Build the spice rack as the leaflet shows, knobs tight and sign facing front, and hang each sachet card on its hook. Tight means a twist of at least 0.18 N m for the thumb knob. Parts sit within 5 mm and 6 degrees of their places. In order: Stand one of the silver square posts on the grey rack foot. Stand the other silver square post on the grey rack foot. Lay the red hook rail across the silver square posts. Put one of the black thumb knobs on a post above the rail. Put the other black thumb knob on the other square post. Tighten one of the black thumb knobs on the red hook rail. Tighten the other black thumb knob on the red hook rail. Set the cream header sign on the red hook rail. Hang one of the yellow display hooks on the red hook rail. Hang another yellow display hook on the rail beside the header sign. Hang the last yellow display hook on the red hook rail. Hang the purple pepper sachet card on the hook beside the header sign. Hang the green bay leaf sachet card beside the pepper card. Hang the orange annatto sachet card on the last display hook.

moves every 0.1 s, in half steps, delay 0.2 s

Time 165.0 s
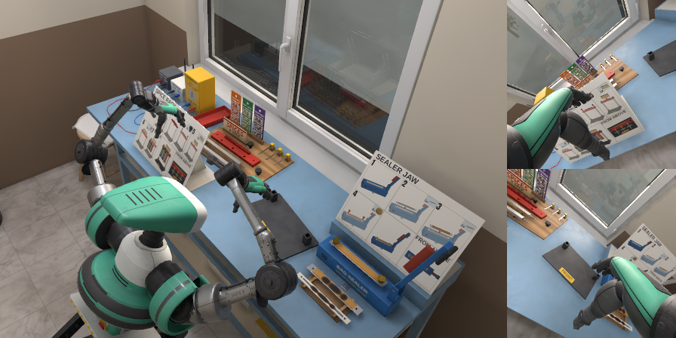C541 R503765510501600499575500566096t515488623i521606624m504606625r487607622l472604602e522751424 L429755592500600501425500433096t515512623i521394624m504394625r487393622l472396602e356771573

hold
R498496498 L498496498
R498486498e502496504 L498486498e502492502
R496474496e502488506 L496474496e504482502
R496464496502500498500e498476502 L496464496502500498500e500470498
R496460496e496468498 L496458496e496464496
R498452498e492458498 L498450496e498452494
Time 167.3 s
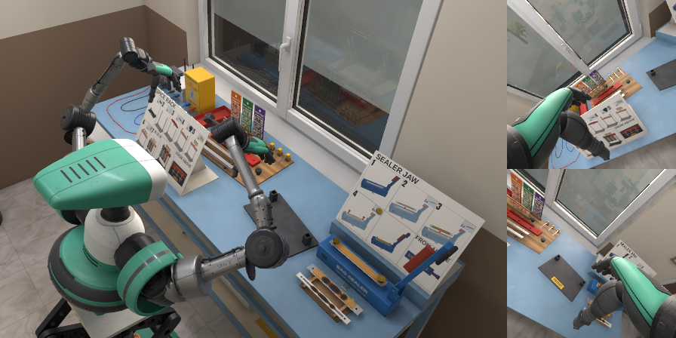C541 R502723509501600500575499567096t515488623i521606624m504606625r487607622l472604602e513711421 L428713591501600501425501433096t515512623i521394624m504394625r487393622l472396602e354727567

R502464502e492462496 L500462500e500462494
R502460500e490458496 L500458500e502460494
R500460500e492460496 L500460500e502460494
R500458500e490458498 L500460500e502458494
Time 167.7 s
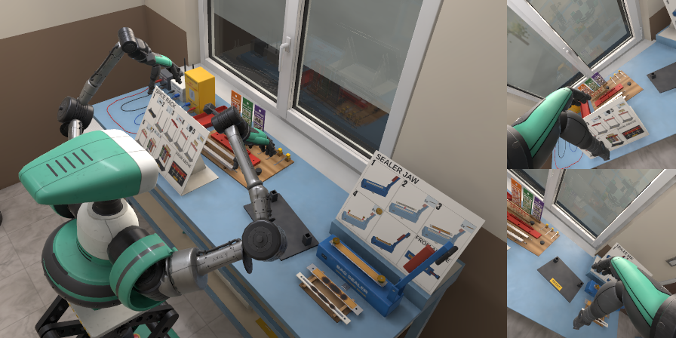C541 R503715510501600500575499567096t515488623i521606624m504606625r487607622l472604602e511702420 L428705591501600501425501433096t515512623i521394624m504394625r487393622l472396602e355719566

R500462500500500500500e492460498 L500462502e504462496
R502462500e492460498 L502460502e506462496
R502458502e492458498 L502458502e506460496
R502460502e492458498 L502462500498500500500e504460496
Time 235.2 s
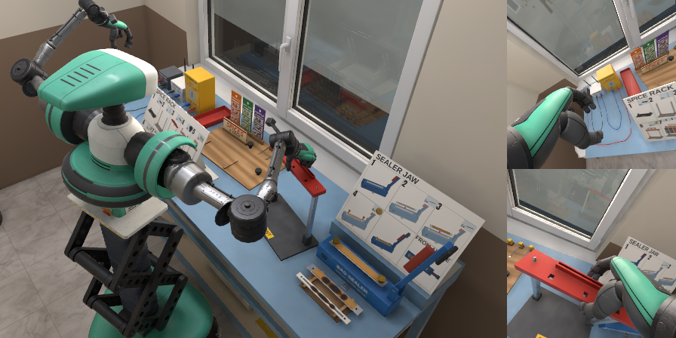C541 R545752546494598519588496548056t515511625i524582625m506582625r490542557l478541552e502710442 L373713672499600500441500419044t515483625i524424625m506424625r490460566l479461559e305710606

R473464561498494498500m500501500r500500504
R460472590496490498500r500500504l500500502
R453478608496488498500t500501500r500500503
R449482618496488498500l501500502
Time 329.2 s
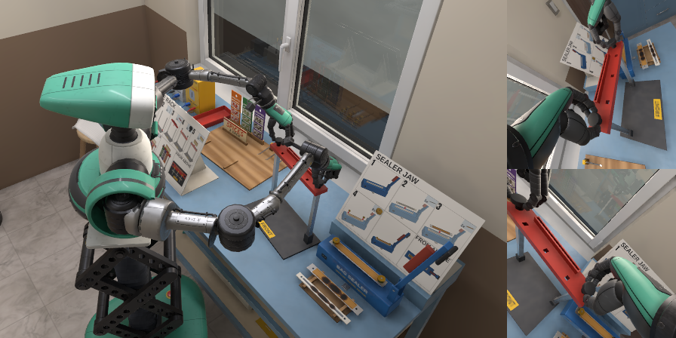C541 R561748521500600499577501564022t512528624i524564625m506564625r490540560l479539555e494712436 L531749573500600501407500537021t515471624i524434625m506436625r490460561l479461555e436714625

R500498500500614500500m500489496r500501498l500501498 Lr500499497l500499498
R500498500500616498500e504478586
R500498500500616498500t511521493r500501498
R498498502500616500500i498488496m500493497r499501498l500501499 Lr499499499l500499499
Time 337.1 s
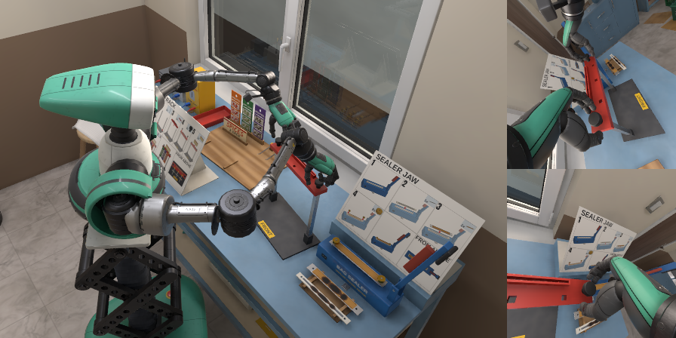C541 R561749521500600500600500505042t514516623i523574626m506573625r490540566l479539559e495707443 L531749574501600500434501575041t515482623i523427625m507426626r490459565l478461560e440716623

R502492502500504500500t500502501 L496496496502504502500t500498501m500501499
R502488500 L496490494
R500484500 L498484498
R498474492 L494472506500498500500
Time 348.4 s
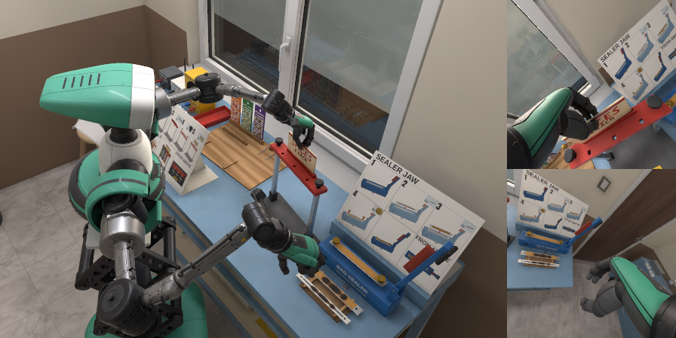C541 R531713408501600499599499517038t515521624i523573626m506573625r490540566l479539559e439709377 L549735548508600499410507456000t515461624i524447625m505448625r489457556l478458551e467711599

L500500504
hold
hold
hold
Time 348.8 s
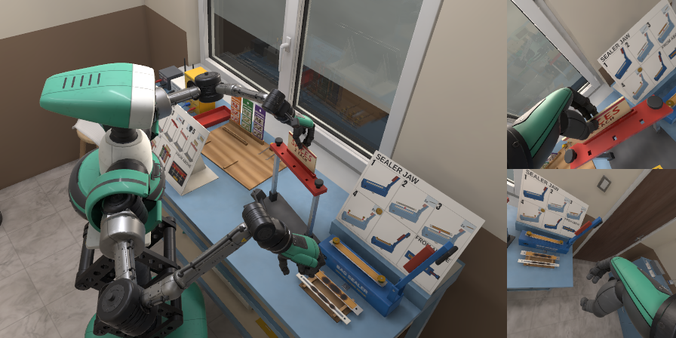C541 R531713408500600499599500517038t515521624i523573626m506573625r490540566l479539559e439709377 L549735549509600497410506456000t515461624i524447625m505448625r489457555l478458551e466712600

L500496500504500502500
L502490500
L504486496508502506500
L504486492510502510500
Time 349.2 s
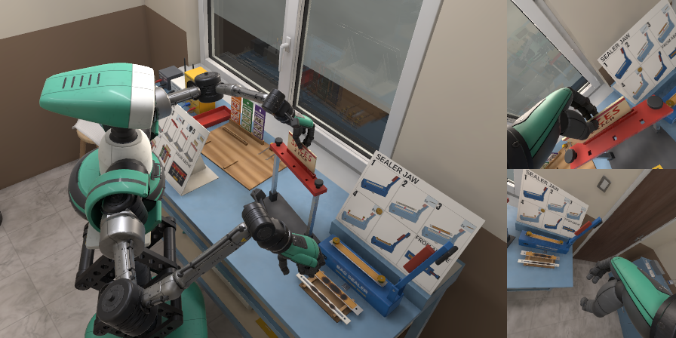C541 R531713408501600499599500517038t515521624i523573626m506573625r490540566l479539559e439709377 L549734549508600499410506456000t515461624i524447625m505448625r489457555l478458551e466711599

L504488490513504511500
L504492490512504509500
hold
L500498498
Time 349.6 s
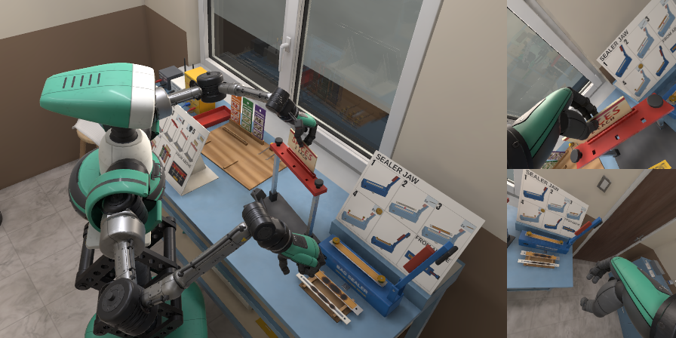C541 R531713408501600499599500517038t515521624i523573626m506573625r490540566l479539559e439709377 L550732548502600506409504458000t515461624i524447625m505448625r489457555l478458551e469708594

hold
hold
hold
hold
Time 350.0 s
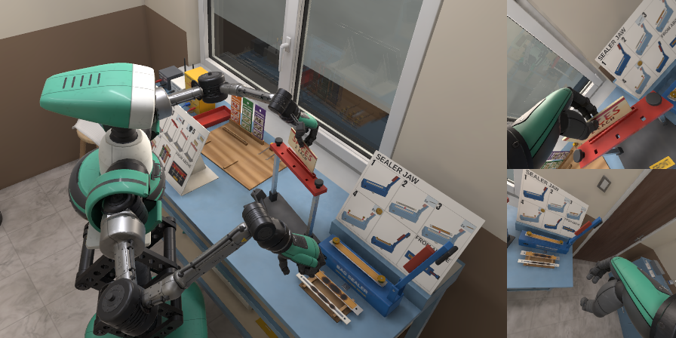C541 R531713408501600499599500517038t515521624i523573626m506573625r490540566l479539559e439709377 L550732547500600508409504459000t515461624i524447625m505448625r489457555l478458551e470707593

L500500500
L502502502502498498500
hold
L500500500
hold
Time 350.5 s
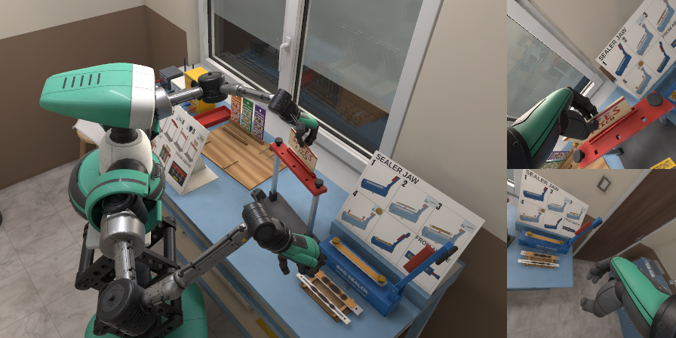C541 R531713408501600499599500517038t515521624i523573626m506573625r490540566l479539559e439709377 L550732547501600509409505458000t515461624i524447625m505448625r489457555l478458551e470708593

hold
Lt499482493i498508497
hold
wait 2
L500502500
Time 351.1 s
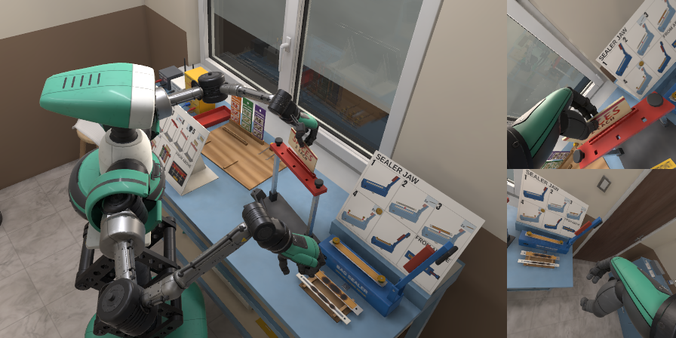C541 R531713408501600499599500517038t515521624i523573626m506573625r490540566l479539559e439709377 L550732547501600509409505458000t514461624i523447625m505448625r489457555l478458551e470708593

L500504498500502500500
L500508498
L500510498496500498500
L502510498494500496500
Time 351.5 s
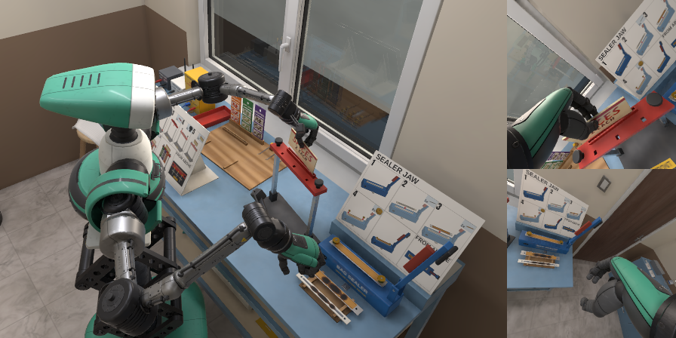C541 R531713408501600499599500517038t515521624i523573626m506573625r490540566l479539559e439709377 L550733547501600509409505459000t514461624i523447625m505448625r489457555l478458551e470708593

L500508500490500494500
L498508502490500494500
L496510506490500494500
L496510508492500494500
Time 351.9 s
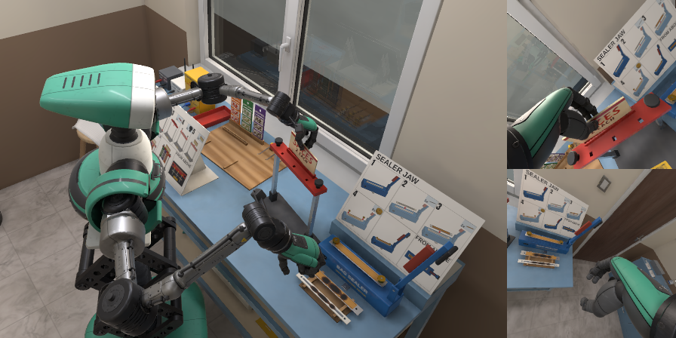C541 R531713408501600499599500517038t515521624i523573626m506573625r490540566l479539559e439709377 L550735546504600503409505458000t514461624i523447625m505448625r489457555l478458551e469710595

L496510506494500496500
L498510504496500498500
L498510502
L500508500
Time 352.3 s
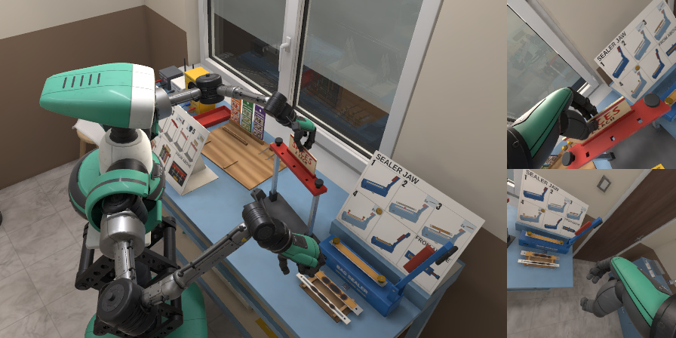C541 R531713408501600499599500517038t515521624i523573626m506573625r490540566l479539559e439709377 L550737547507600498409506458000t514461624i523447625m505448625r489457555l478458551e467713599

L500506500
hold
hold
L500502500t500487496i499506498m500508496
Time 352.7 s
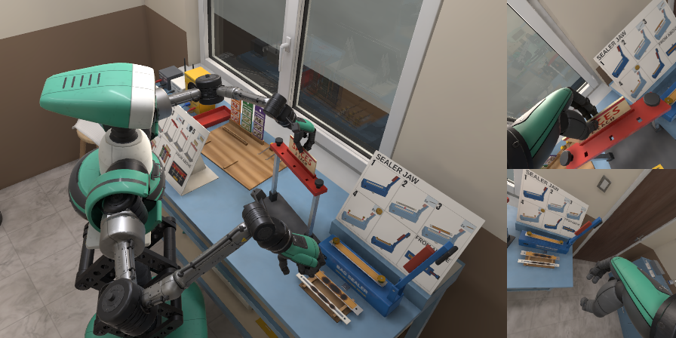C541 R531713408501600499599500517038t515521624i523573626m506573625r490540566l479539559e439709377 L550738548507600498409506458000t514461624i523447625m505448625r489457555l478458551e466713599

L500500500t500496499i500502499m500502499
Lt500501500i500499500m500499500
L500498500t500501500i500498500m500498500
L500492500t500502500i500498500m500498500
L500484500t500502500i500497500m500498500
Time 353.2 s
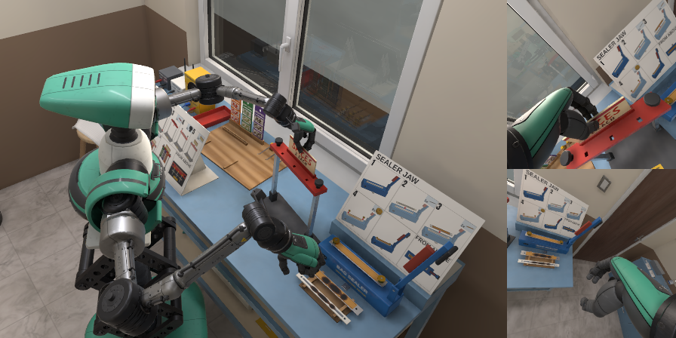C541 R531713408501600499599500517038t515521624i523573626m506573625r490540566l479539559e439709377 L550738548507600498409506458002t514463624i524446625m505447626r489457555l478458551e467713599

L500468500t500506500i500494500m500492500r500501502l500501501
L500452498i500493500m500491500r500502504l500501502
L500438498m501493500l501502506
L500436498502500502500r500501506l501501503
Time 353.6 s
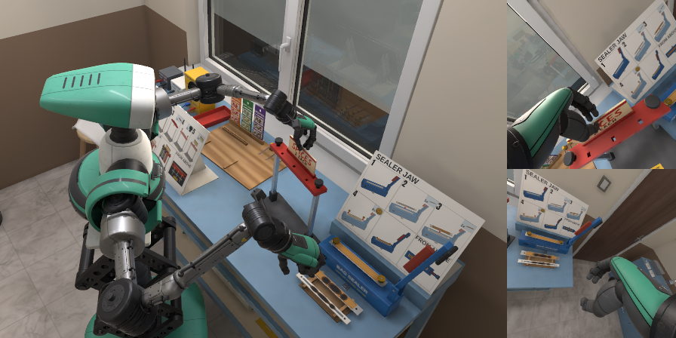C541 R531713408501600499599500517038t515521624i523573626m506573625r490540566l479539559e439709377 L550732547507600498409506458013t514468624i524440625m505440625r490458557l477459552e467711598

L500446500t501500500m501499500l501501505
L500462500l501501504
L500480500i500499501r500500502l501501503
Lr500500502
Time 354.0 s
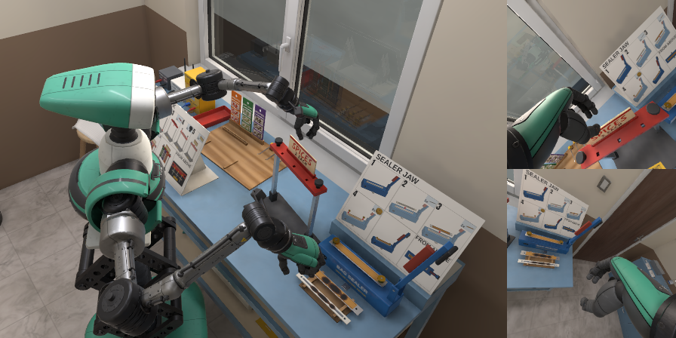C541 R531713408501600499599500517038t515521624i523573626m506573625r490540566l479539559e439709377 L550722547506600499409505458017t515469624i524437625m506437625r490459563l478460557e469706595

L500498500r500500502l500500501
hold
hold
Lr500501501 B496504494
B489512482
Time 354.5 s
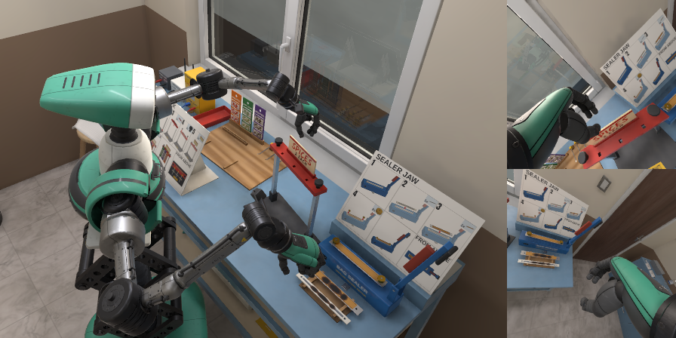C541 R531713408500600499599500517038t515521624i523573626m506573625r490540566l479539559e439709377 L550721547506600499409505458018t515469624i524436626m506437625r490459565l478461559e469705595

B482521469
B476528458
B470534449
L494498504 B466539442
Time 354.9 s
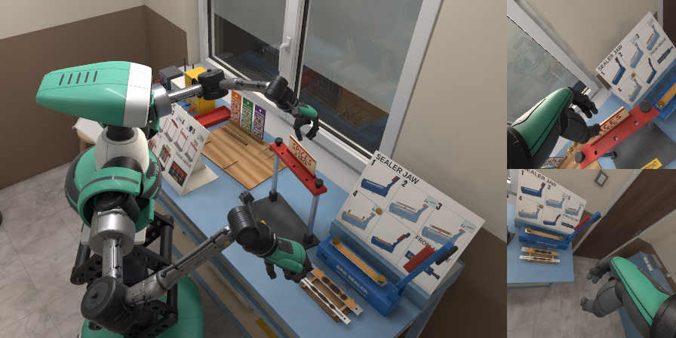C541 R517714404500600500600500510038t515521624i523573626m506573625r490540566l479539559e422709381 L546721542506600499406505465018t515469624i524436626m506437625r490460566l478461559e468705596

B465542439
B466542438
B467539441
B470535447
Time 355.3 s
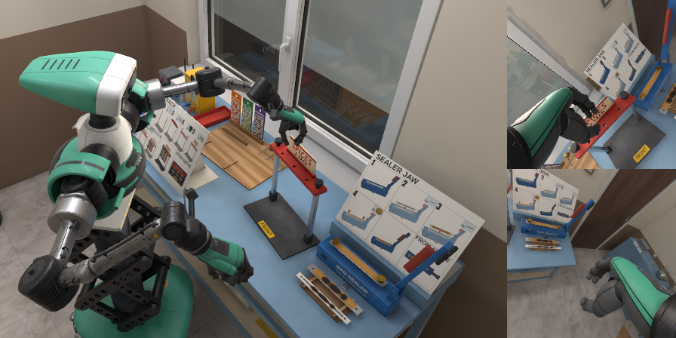C541 R482713402501600499600499493038t515521624i523573626m506573625r490540566l479539559e386709395 L534720533506600498402505481018t515469624i524436626m506437625r490460566l478461559e467705599

B474529456
B481522467
B488513480
hold
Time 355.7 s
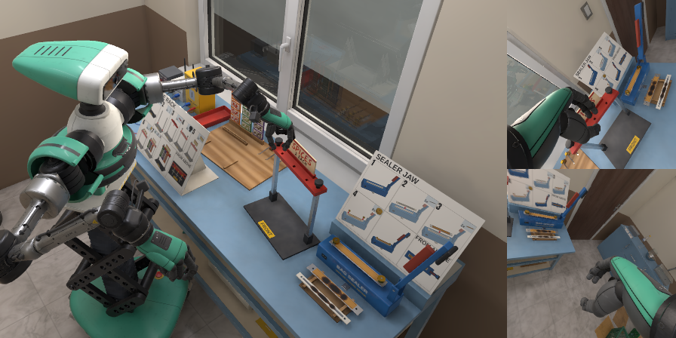C541 R456713405501600499598499480038t515521624i523573626m506573625r490540566l479539559e360709409 L525720528506600497400505494018t515469624i524436626m506437625r490460566l478461559e467705601

hold
hold
hold
hold
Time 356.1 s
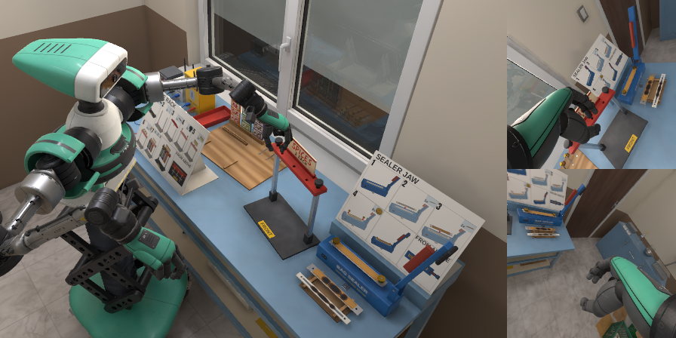C541 R454714404500600499598500479038t515521624i523573626m506573625r490540566l479539559e358709411 L525721526505600497400505496018t515469624i524436626m506437625r490460566l478461559e467705601

hold
hold
hold
hold
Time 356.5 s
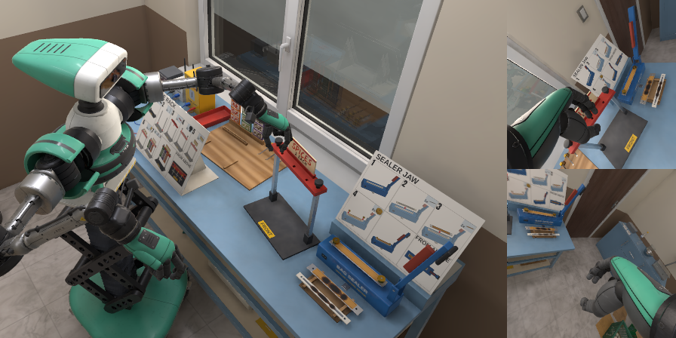C541 R454713405500600499598499479038t515521624i523573626m506573625r490540566l479539559e358709411 L524721527505600497400505495018t515469624i524436626m506437625r490460566l478461559e467705601

hold
hold
Lt500503501i500496501m500502499
Lt499514502i498483502m499512489
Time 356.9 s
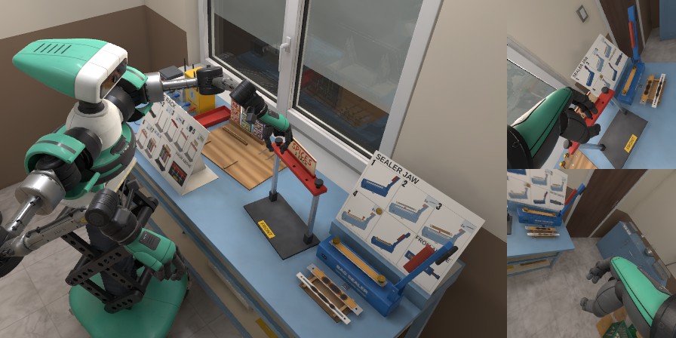C541 R454713404500600499598500479038t515521624i523573626m506573625r490540566l479539559e358709411 L525721526505600497400505495018t515469624i524436626m506437625r490460566l478461559e467705601

Lt499529501i496469501m499521470
Lt500537499i493465498m500517456
Lt501530497i493474496m501505464
Lm501499479
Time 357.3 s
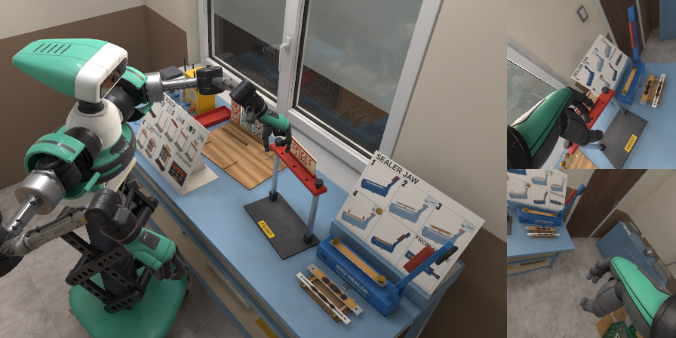C541 R454713404500600499598500479038t515521624i523573626m506573625r490540566l479539559e358709411 L525721526505600497400505495047t514495626i520408627m505457596r490460566l478461559e467705601

Lm500500493
Lm500501496
Lt500499500i500502500
L501502512502502500500t500493501i500507501
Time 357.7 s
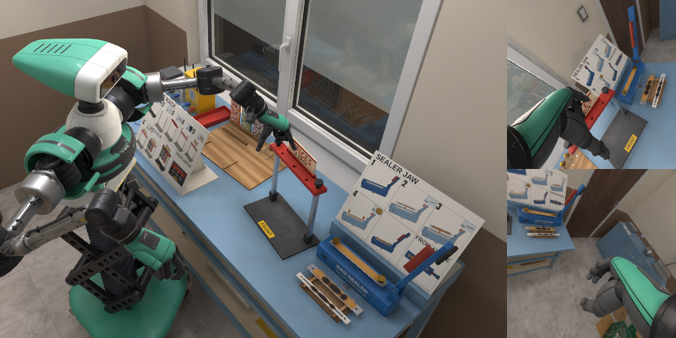C541 R454713405500600499598500479038t515521624i523573626m506573625r490540566l479539559e358709411 L525721526505600497400505495070t515512623i515396624m506457575r490460566l478461559e467705601

L503504528504504498500t500488501i500512501
L509508556508508496500t500485501i500509500
L514512583514514495500t500488500
L517518609518518495500t500488500i500506499
